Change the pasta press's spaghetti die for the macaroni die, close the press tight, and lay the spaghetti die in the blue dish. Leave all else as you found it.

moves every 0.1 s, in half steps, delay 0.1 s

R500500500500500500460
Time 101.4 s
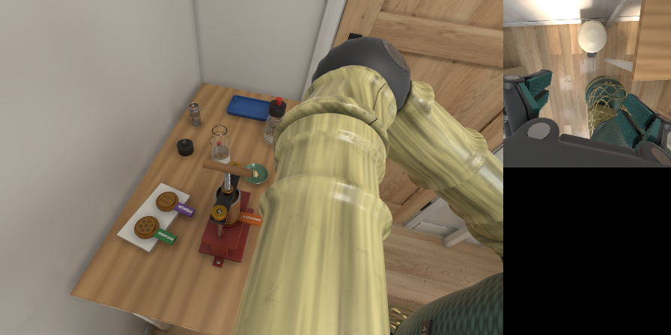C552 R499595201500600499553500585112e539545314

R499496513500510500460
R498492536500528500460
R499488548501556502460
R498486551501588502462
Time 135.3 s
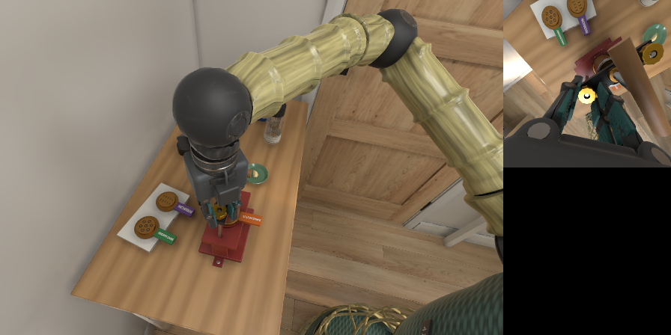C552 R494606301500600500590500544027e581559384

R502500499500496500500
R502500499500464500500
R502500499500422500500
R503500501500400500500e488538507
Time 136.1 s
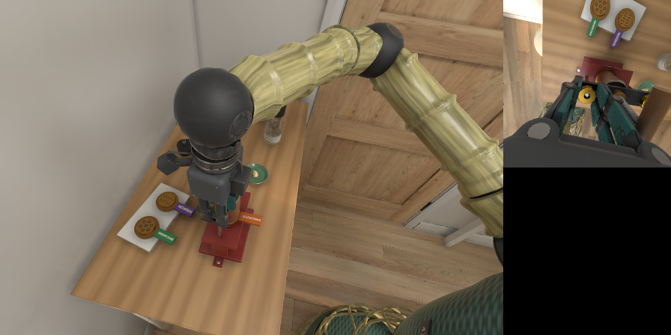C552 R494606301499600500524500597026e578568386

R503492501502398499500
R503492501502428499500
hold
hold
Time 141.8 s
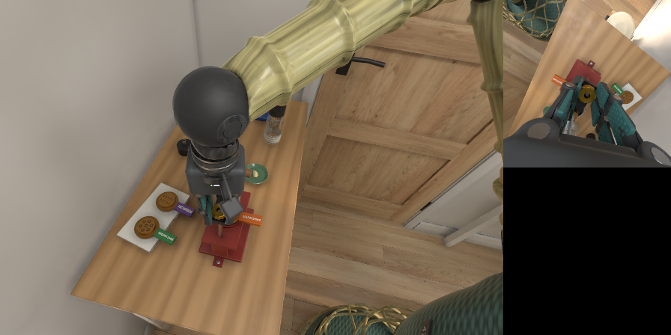C552 R494605301500600500401500484026e595517361

R500500500500388500500
R500500500500390500500
R500500500502390499500
R500500500502390499500
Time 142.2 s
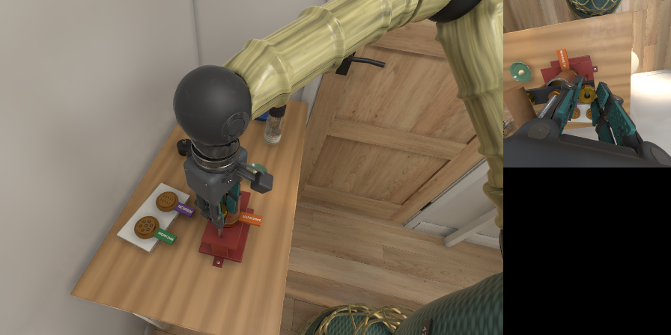C552 R495605301500600500447500415026e591529371

R500500500500390500500e483554531
R500500500500390500500
R500500500500390500500
R500500500502392499500
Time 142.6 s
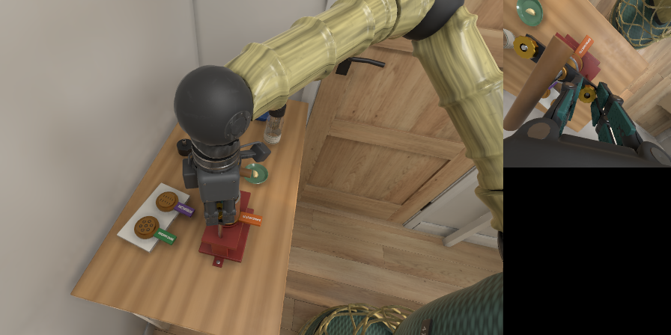C552 R495605301500600500527500404026e588540378

R500500500502394499500
R500500500502394499500e483546516
R500500500502396499500
R500500500502396499500
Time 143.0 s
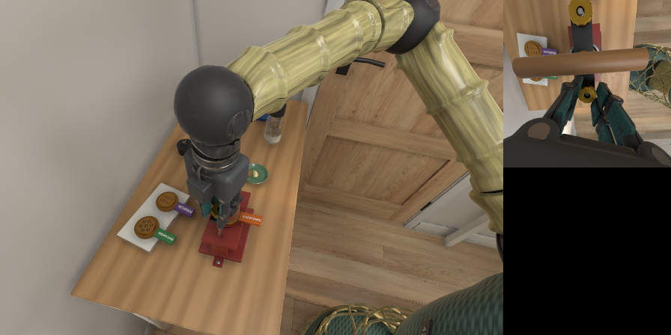C552 R495605301500600500583500444026e585550381

R500500500502396499500
R500500500501396497500
R500500500499394498500
R500500500500396500500e484540509
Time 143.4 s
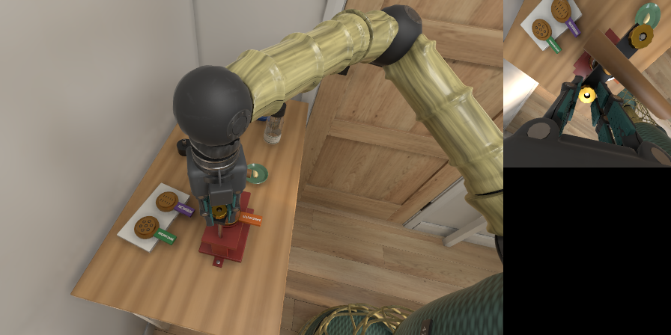C552 R494605301500600500596500530026e582557384

R500500500500396500500
R500498500502396499500
R500498500502396499500
R500496500502396499500e486534504
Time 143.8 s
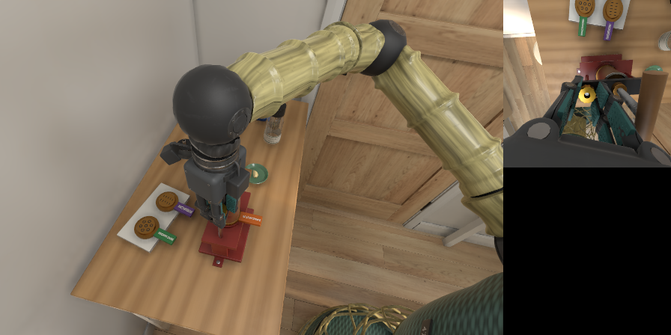C552 R494605301500600500554500584026e579565385

R500496500500396500500
R500498500500394500500
R502496499502396499500
R500498500502422499500
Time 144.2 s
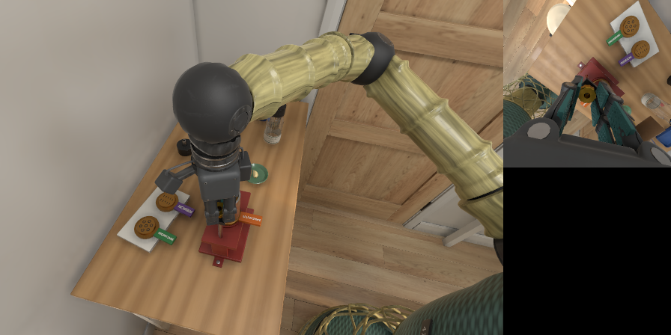C552 R495604301500600500468500595026e576572386

R500498500500466500500
hold
hold
R500498500500502500500
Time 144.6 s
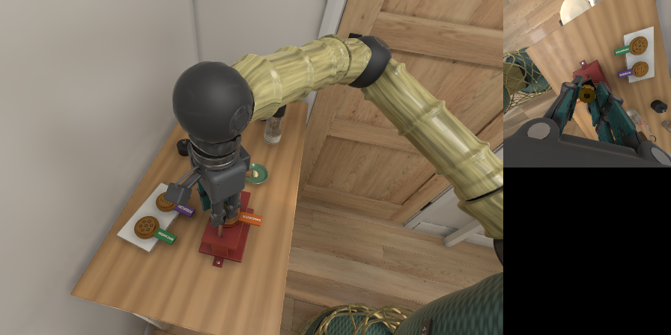C552 R495604301500600500446500584026e575574386

R497484499500506500500
R495468498500514500500e504462489
R485464496500536500500e508440483
R476468495500556500500e504442479
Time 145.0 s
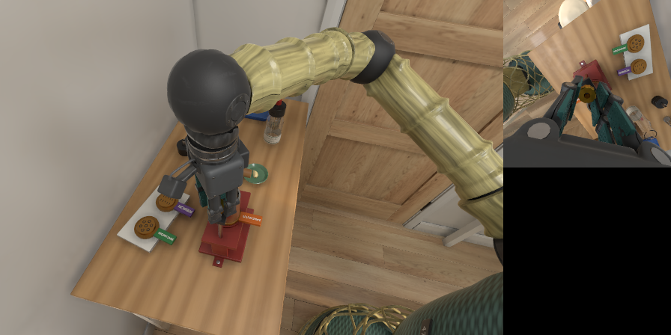C552 R493600301500600500454500589026e575571385

R467476499500572500500e495458478
R454484504501592502500e490464476
R445496513501608502500
R442516523499612503500
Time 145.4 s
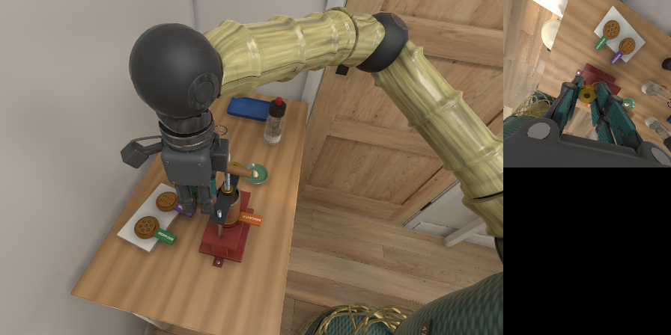C552 R485596301500600500514500599026e574560380

R442532533499612503500
R447544544498614501500
R457554553500612500500
R473566564501612502500e511512515
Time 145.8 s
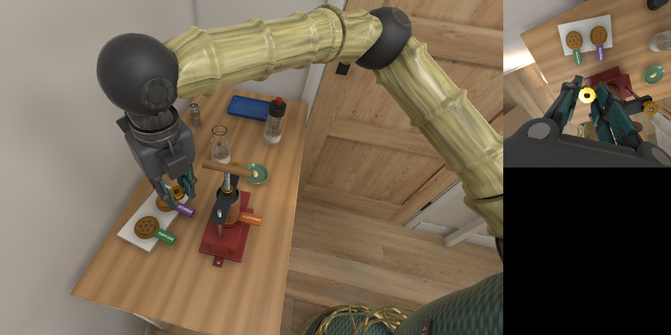C552 R473603309501600499584500554026e572556376

R488576573501610502500
R502586582501604502500
R513592586501596502500
R522594586498586501500
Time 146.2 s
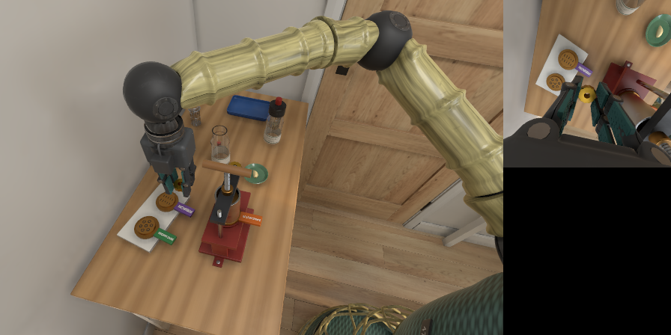C552 R471621326500600500597500477026e577559381

R526594582498574501500
R528594580500566500500
R526586565502554499500
R519574549500538500500e522534525
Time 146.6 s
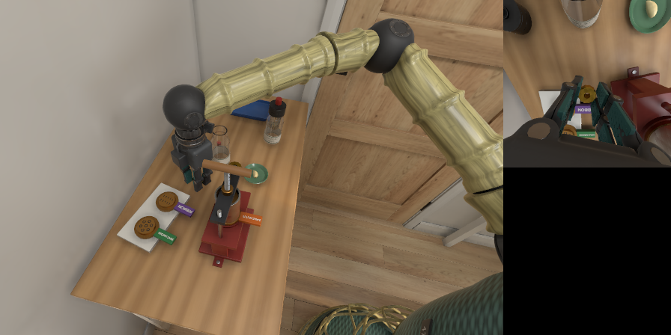C552 R477642344500600499571500429026e586566390

R513558529500522500500e514528518
R506540513e504520509
R501522502
R499508498
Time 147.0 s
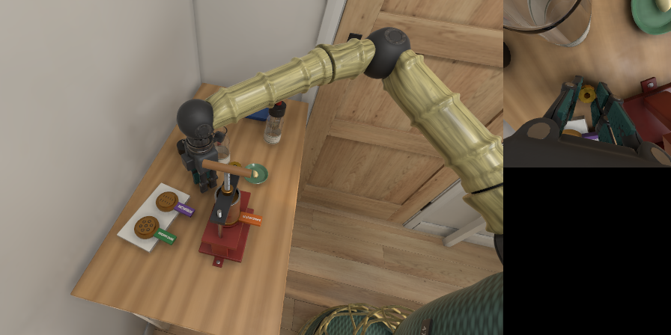C552 R479654349500600499560499420026e589572394

hold
hold
hold
R499498498500502500500
hold
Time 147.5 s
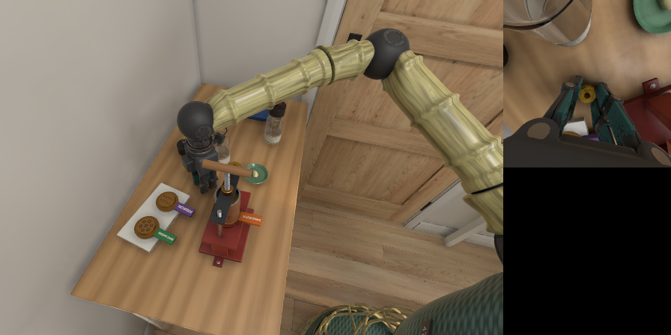C552 R479654349500600499560500420026e589573394

hold
R499498498500500500512
hold
hold
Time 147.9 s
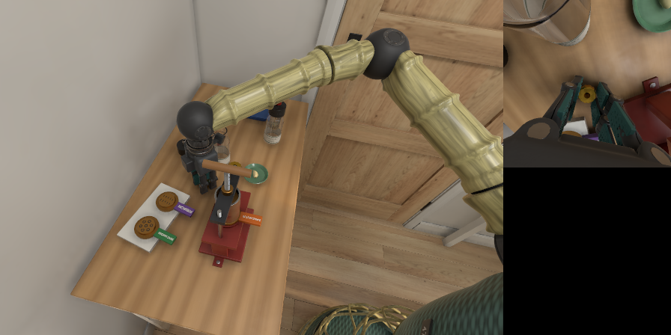C552 R479654349500600499559500420033e588573394

hold
hold
hold
R502474499
R502444499500504500500
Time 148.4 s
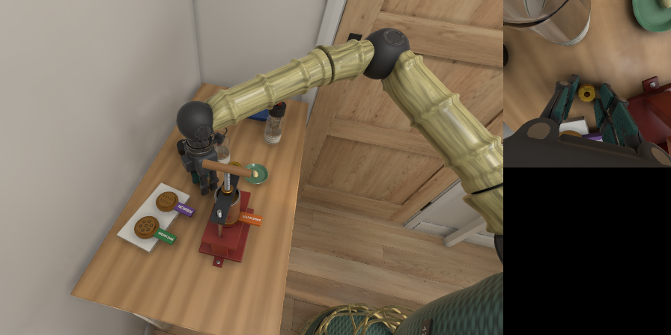C552 R479654349500600499559500420038e588572394

R508410494500528500500
R514392487500556500497
R518392486500580500500
R520406485500594500500
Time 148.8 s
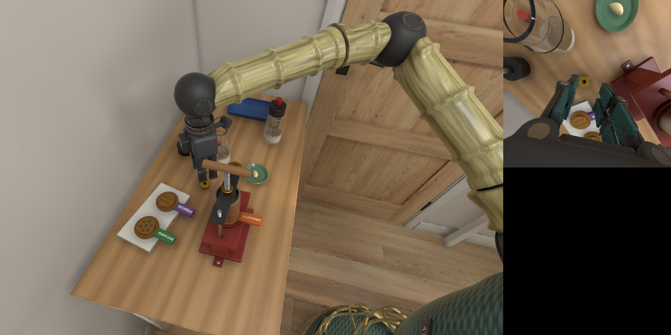C552 R481634347499600500534500406035e592563393

R518418486500602500500
R518424486499604498500e519444479
R518430486499604498500
R518434486500604500500
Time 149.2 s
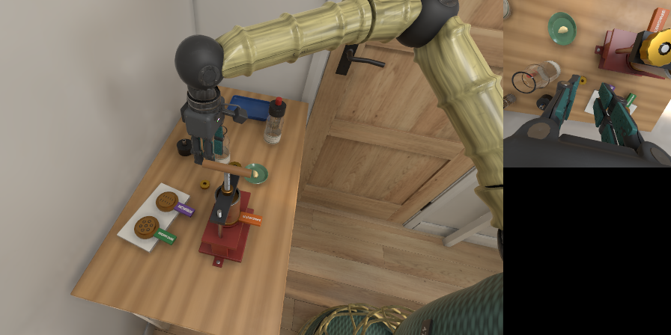C552 R485616345500600500459500409035e597549388

R519436483498604501500
R523438477498606501500
R525446476499604498500
R528452473499604498500
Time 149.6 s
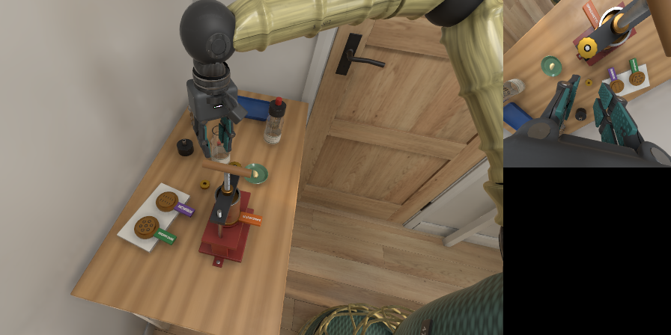C552 R490602341499600500406499466035e603535382

R529458470500606500500e529440461
R530472468500604500500
R530486468499604498500
R528502469497598499500
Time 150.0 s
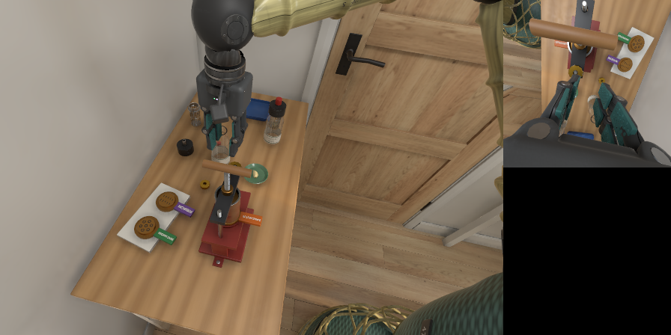C552 R495595335499600500406499534035e609521373

R527516471500588500500
R518526481500562500500
R507532491500530500500
R501524497500510500500
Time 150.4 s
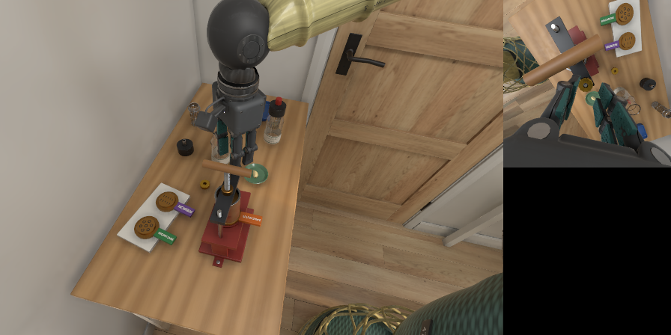C552 R501599329500600500447500585035e613511364

R500510500
R502500499
hold
hold
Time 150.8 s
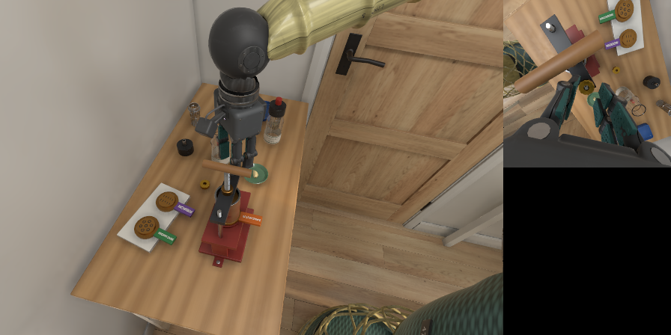C552 R501601329500600500449500586035e613511364

hold
R498506496
R498516496499500498500
R498524496e489512511
R497524497e489512511
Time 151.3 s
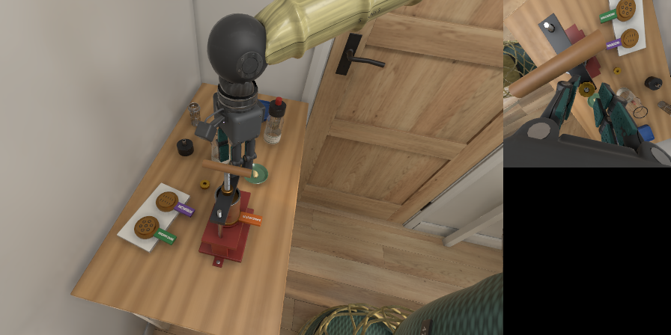C552 R501603329500600500449500586035e612511364

R499520498498500501500e493506505
R499514498e496502502
Re498502501
hold
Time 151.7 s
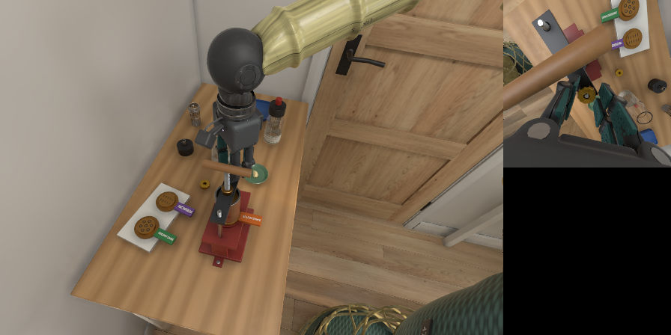C552 R500607328500600499449501586035e610513366

R500500500500500500465
hold
hold
hold
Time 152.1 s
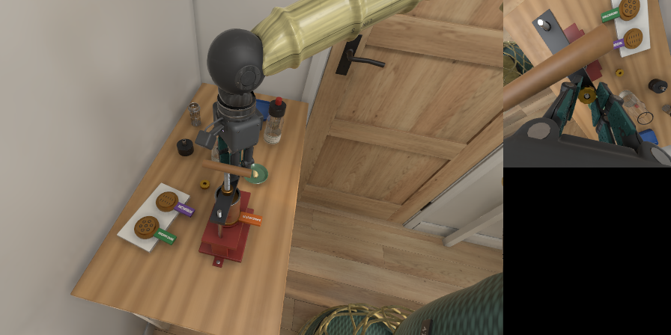C552 R501607328500600499449501586027e610513366

hold
hold
R500498500500454500500
R500498500500406500500
R500498500500388500500
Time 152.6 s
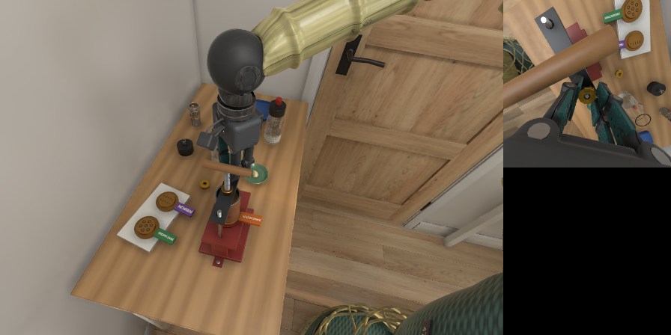C552 R501607328501600499438501578026e610515368

R500498500501388502500
R500498500501388502500e493556549
R500498500500388500500
R500498500498390501500
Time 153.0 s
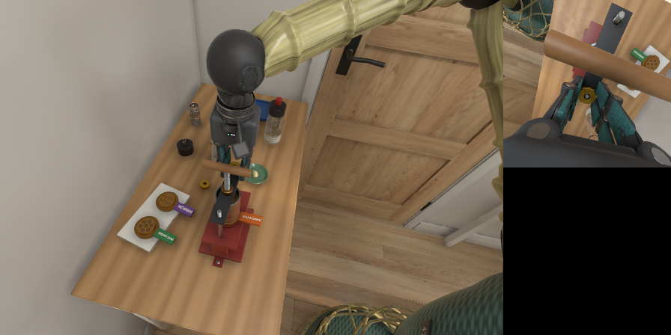C552 R501607328501600500401501516026e608526378

R500498500498390501500
R500498500498390501500
R500498500498392501500
R500498500498394501500
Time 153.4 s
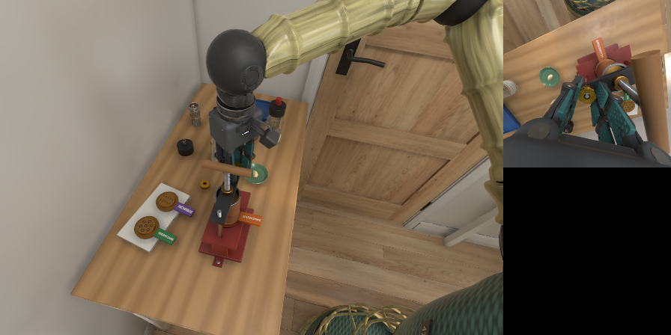C552 R501607328501600500429500429026e606536385

R500498500498394501500e491546525
R500498500498394501500
R500500500498396501500
R500500500498394501500
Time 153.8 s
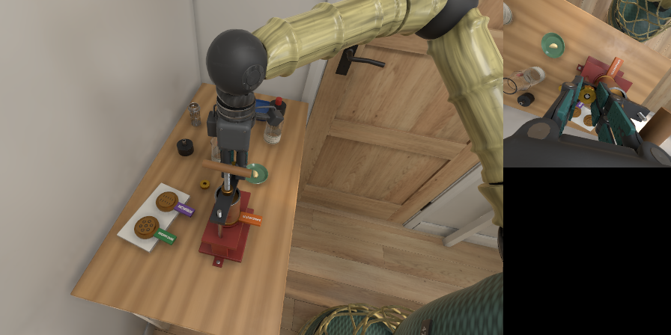C552 R501607328501600500492500400026e604545390

R500500500498394501500
R500500500498394501500e492540517
R500500500500394500500
R500500500500396500500
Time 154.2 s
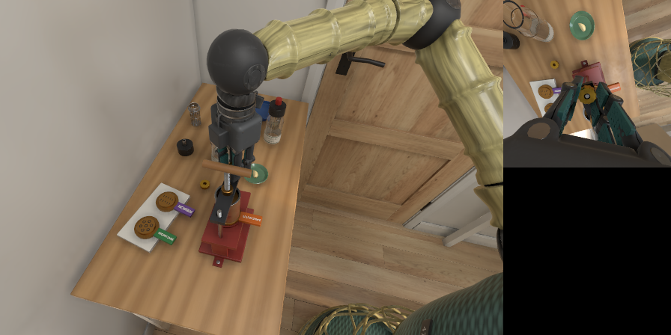C552 R501607328500600500573500432026e602553393

R500500500500394500500
R500500500500394500500e490536513
R500500500500394500500
R500500500500394500500
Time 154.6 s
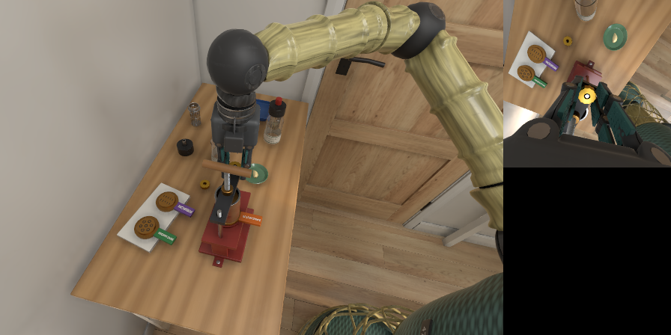C552 R501607328500600500600500505026e600560395

R500500500500396500500
R500500500500396500500e491534508
R500500500500394500500
R500500500500394500500
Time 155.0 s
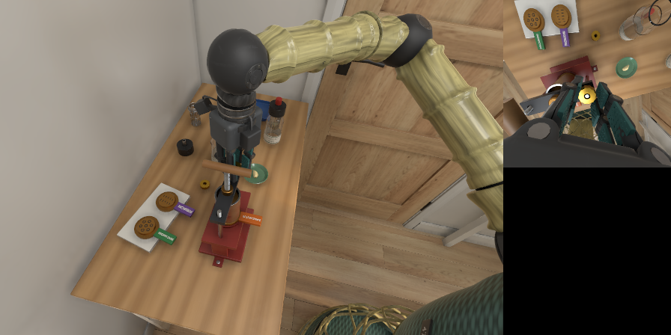C552 R501607328500600500566500575026e598566397

R502500499500392500500
R502500499500394500500
R502500499500398500500e491528504
R502500499500400500500
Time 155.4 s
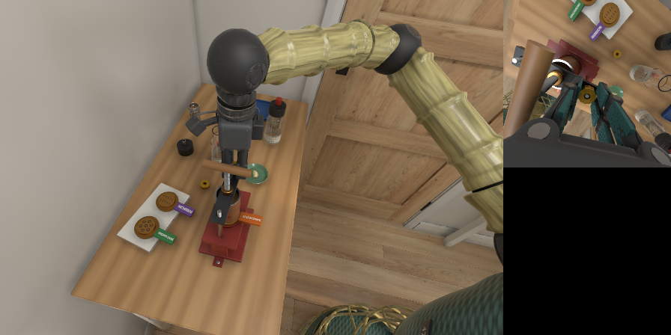C552 R501607328500600499492501600026e596572398

R502500499500434500500
R502500499500474500500
hold
hold
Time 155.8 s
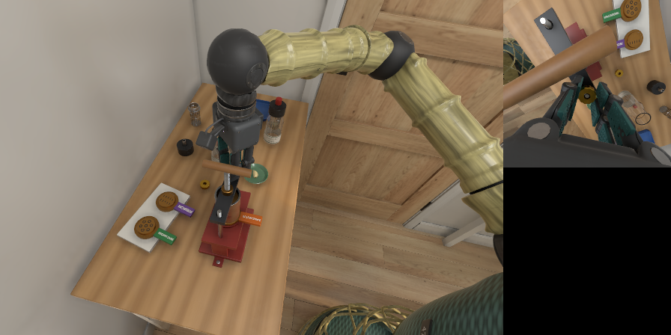C552 R501607328500600499446501584026e595575398

R502500499500500500510
R502500499500500500508
hold
hold
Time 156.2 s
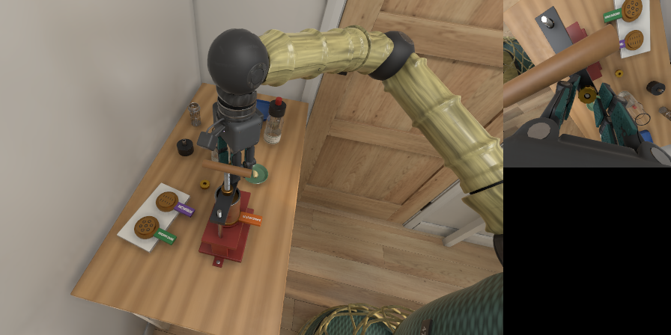C552 R501607328500600499445501583035e595575398

R499500498500504500500
R500500500500538500500
R498500501500578500500e506486499
R499498498500598500500
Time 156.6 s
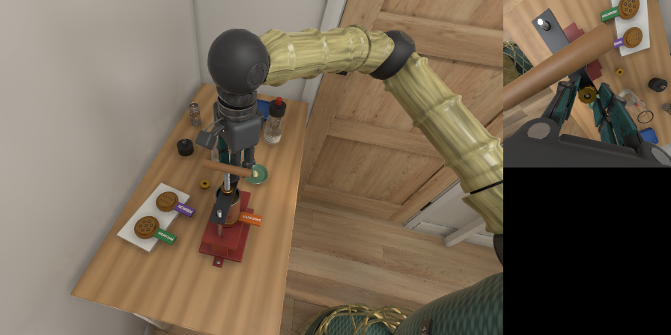C552 R501607328500600499455501590034e595574398

R499498498500606500500
R500498500500606500500
R500498500500604500500e509476496
R500500500500604500500
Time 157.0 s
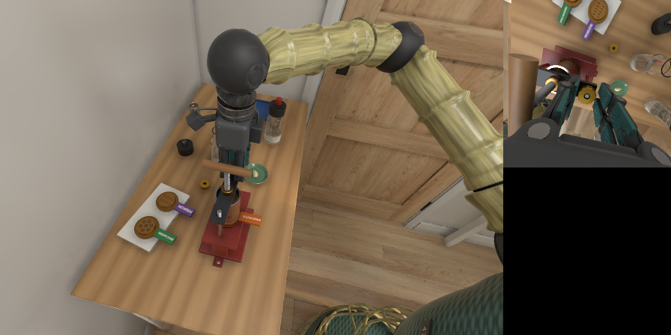C552 R501607328500600500530500595034e597569398

R499500498498606501500
R501498497498606501500e508476494
R502498499499606498500
R500500500499606498500
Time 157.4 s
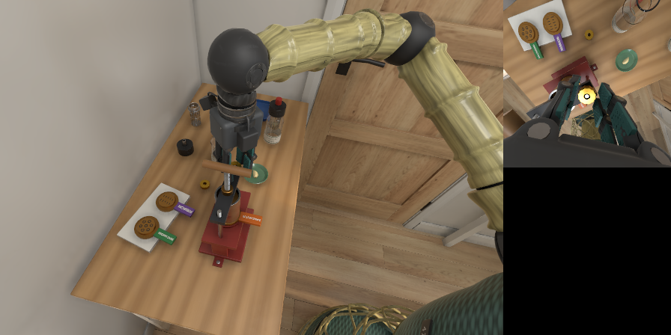C552 R501607328500600499590501545034e599563396

R497498499500604500500
R499498498500604500500e509472492
R500500500500604500500
R500500500500606500500
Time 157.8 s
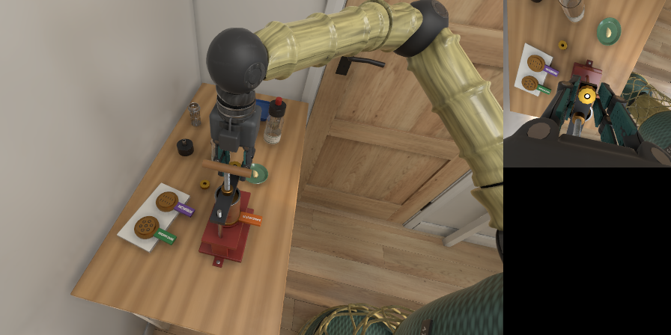C552 R501607328500600499595499467034e601557394

R502498499500606500500e511468489
R501498497500606500500
R500500500500606500500
R500498500500604500500
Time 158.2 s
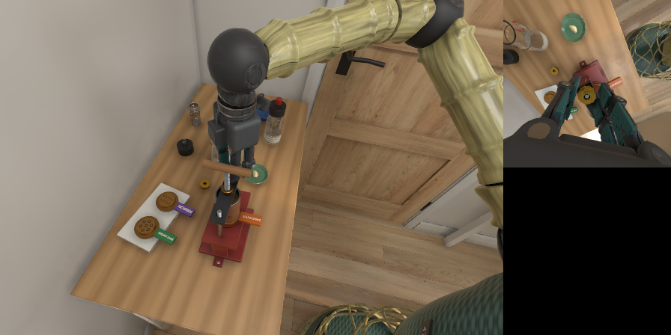C552 R501607328500600499542499409034e603549392

R500498500500604500500e508468483
R499500498500604500500
R500500500499604498500
R500498500499606498500
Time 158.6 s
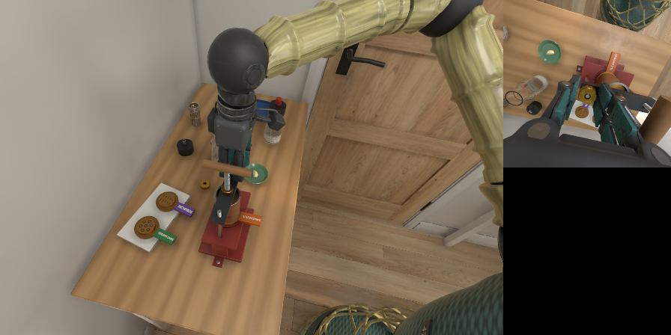C552 R501607328500600499464499407034e606541388

R499498498500608500500e509460476
R501498497500608500500
R500498500500610500500
R500498500500612500500
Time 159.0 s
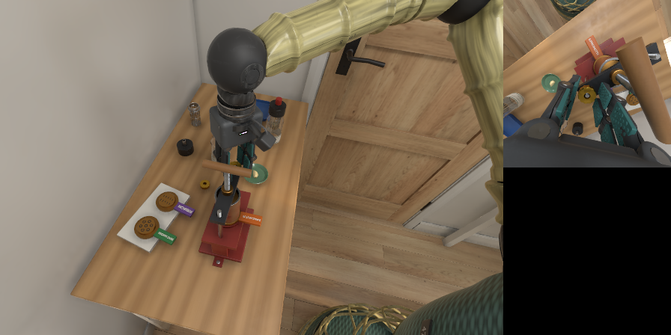C552 R501607328500600499412500452034e608532382

R499500498502610499500e507454465
R500500500501610497500
R500500500499610498500
R501498497500608500500
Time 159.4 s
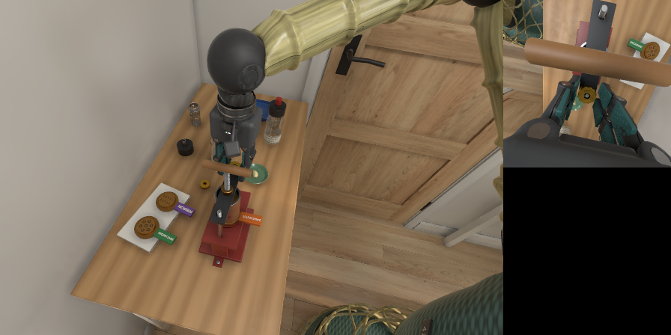C552 R501607329501600499410501543034e609522374

R501498497500578500500
R499498498500534500466
hold
hold
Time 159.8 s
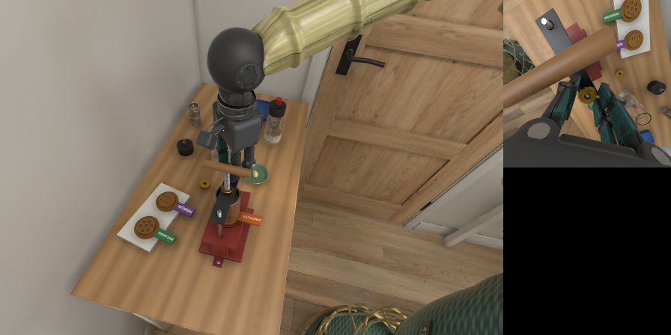C552 R501607328500600499446501584033e610514367

hold
R500500500500498500500
R500500500500466500500
R500500500501420502500
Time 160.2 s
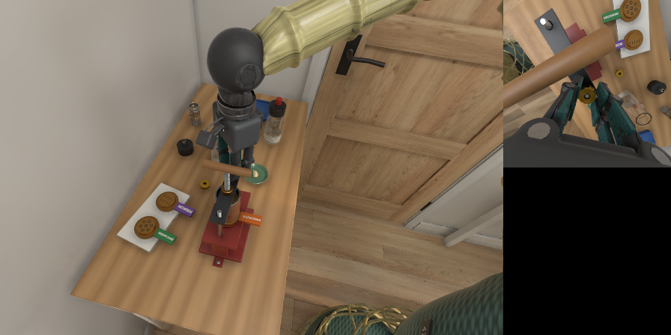C552 R501607328500600499443501582026e610514367

R500500500501396502500e494552553
R500500500500390500500
R500500500500388500500
R500500500501390502500
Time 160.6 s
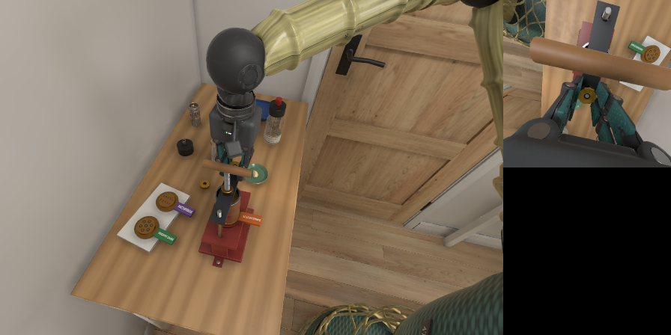C552 R501607328501600499402501520026e609524376

R500500500499388503500
R500500500498388501500e492552536
R500500500500390500500
R500500500499394503500
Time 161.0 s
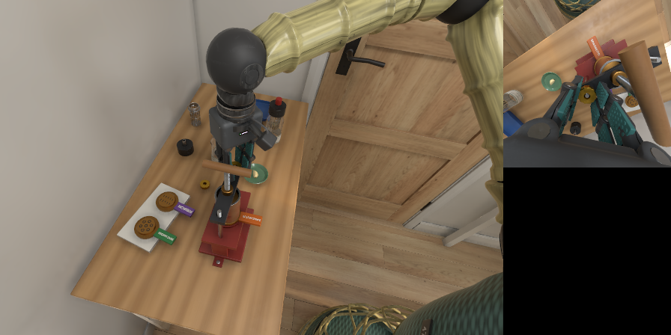C552 R501607328501600499414500448026e607534383

R500500500498394501500
R500500500500394500500e491544524
R500500500500394500500
R500500500498396501500
